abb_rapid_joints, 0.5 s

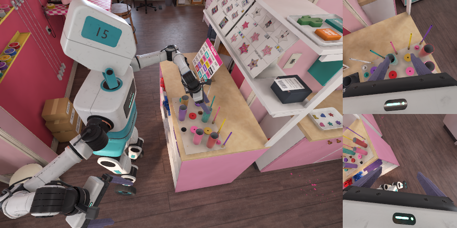R joints 95 127 -49 120 -56 104 -150, 211 -466 1191, 42 19 -89, -33 -88 -34, 128. L joints 94 32 -82 103 -115 89 71, 572 115 1083, 54 1 -84, 2 -100 0, 76. Torso joints 402. Base. Camera 378 -573 1878, -2 61 -80, 100 9 4
T_ROB_R: MoveAbsJ [95.5,126.7,-49.3,120.0,-55.7,104.0,-150.2], vmax, fine, tool0;
T_ROB_R: g_MoveTo 128.0;
T_ROB_L: MoveAbsJ [94.5,31.7,-82.0,103.3,-115.3,89.1,71.0], vmax, fine, tool0;
T_ROB_L: g_MoveTo 76.4;
Set_torso [401.6];
Set_base [0.0,0.0,0.0];

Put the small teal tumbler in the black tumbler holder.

T_ROB_L: MoveAbsJ [88.6,36.0,-85.7,101.3,-124.2,84.7,76.3], vmax, fine, tool0;
Set_base [-0.3,0.0,0.0];
